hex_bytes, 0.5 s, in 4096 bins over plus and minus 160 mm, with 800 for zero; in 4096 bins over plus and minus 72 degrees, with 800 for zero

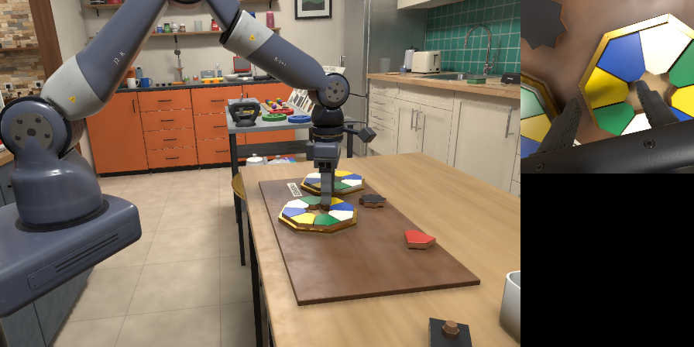R 134 298 766, 0 100 0, -27 0 -96, 65. Base. Camera 348, -2 30 95, 100 5 0

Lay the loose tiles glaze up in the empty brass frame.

B7F67A7518017FE57B600800800800
